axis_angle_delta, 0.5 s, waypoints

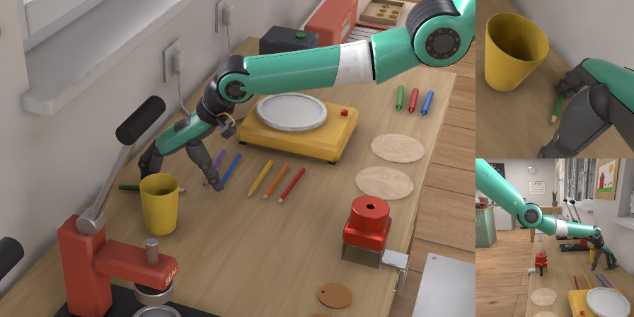R 311 -719 25, -8 6 -99, 28 -96 -8, 119, tips 21 -14 152, 30 130 154, 6 129 154. Camera 1404 -194 887, -78 -29 -55, -36 93 2

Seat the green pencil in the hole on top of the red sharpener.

position: -0.1 1.2 -0.2; rotation: 0.98 0.21 0.07 0.8; thumb: 0.0 0.0 0.0; index: 0.0 0.0 0.0; middle: 0.0 0.4 0.0
